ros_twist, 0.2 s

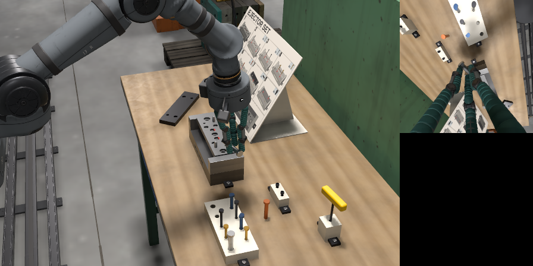R 683 101 164, 12 5 -99, -95 -30 -13, 19. Base. Camera 336 -968 966, 19 80 -56, 97 -25 -2

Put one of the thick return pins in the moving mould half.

twist: {linear: {x: 0.002, y: 0.088, z: 0.005}, angular: {x: 0.09, y: -0.46, z: 0.54}}
gripper: {position: 0.000}
cmd_vel: {linear: {x: 0.000, y: 0.000}, angular: {z: 0.00}}
